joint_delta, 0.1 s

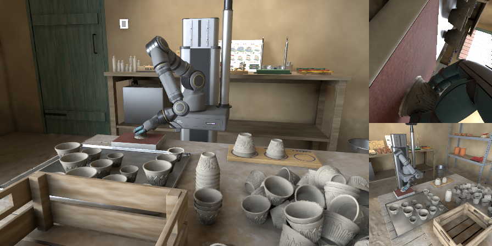R joints 47 49 46 133 68 -91 -91, 351 -181 52, -43 -73 -54, 87 -50 -2, 39, tips 12 12 104, 17 65 106, 3 61 105. Torso joints 243. Base. Camera 1384 247 379, -95 -21 -25, -22 98 0

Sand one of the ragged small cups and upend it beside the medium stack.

R526501477455468545456485t501515498i500490499m501496499 B500500500
